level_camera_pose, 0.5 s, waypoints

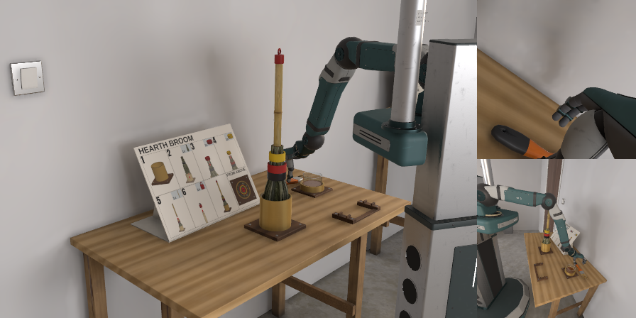R 171 671 1940, -12 97 21, -47 -24 85, 62, tips 15 8 124, 21 85 125, 4 85 125. Base. Camera 719, 0 30 95, 100 0 0
R543668735488597521453476585062t500500500i500500500m500500500 B500500500

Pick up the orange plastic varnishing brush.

R540672738488597521453476585062i501500500
